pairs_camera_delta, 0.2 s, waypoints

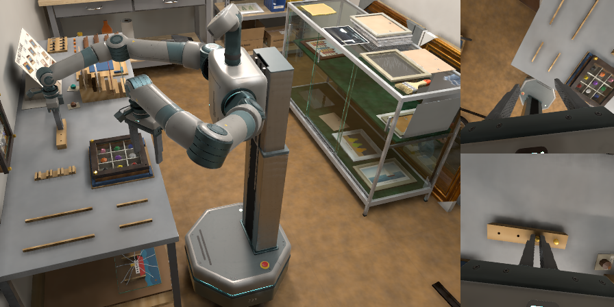R -799 -130 1968, -2 78 63, -30 -60 74, 12. L -282 2 1434, -2 78 63, -83 -36 42, 90. Base. Camera 1190, 2 -78 -63

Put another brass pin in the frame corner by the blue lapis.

R: position x=+1 y=-20 z=-15 rotation rx=-0.1 ry=+0.0 rz=+0.0 grip=-12 | L: position x=+0 y=+0 z=+0 rotation rx=+0.1 ry=+0.0 rz=+0.0 | base forward=+0 left=+0 turn_left=+0.0
